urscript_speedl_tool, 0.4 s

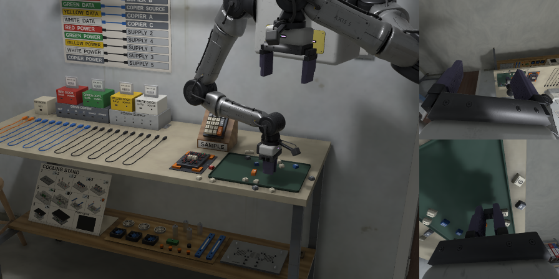R 223 746 1683, 0 100 0, -46 0 -89, 18. L 175 263 1125, 0 100 0, -79 0 62, 94. Base. Camera 800, 0 35 94, 100 -1 0

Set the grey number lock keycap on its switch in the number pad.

speedl(in_tool([-0.268, -0.037, -0.023, 0.00, 0.00, -0.08]), a=5) # right
rq_move(216) # right
speedl(in_tool([0.000, 0.000, 0.000, 0.00, 0.00, 0.00]), a=5) # left
rq_move(0) # left
set_base([0.000, 0.000, 0.000])
